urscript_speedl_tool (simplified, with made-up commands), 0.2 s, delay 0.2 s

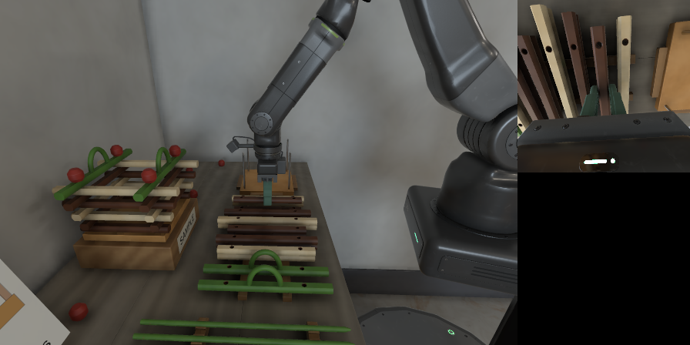R 19 343 609, 0 100 0, 5 0 100, 17. Base. Camera 397, -1 40 92, 100 1 0

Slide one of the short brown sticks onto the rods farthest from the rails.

speedl(in_tool([0.003, 0.202, -0.177, 0.00, 0.00, 0.00]), a=5)
rq_move(233)
set_base([0.000, 0.000, 0.00])
